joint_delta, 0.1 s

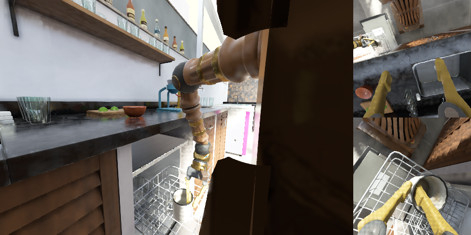R joints 98 30 -28 91 67 -51 -28, 299 -451 439, 1 45 -89, 96 26 14, 3. L joints 150 -11 47 52 -15 -98 44, 429 -42 1005, 0 0 -100, 0 100 0, 100. Torso joints 283. Camera 137 -78 822, 53 -83 -14, -84 -54 1

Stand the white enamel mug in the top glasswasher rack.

R374511569389532507509497
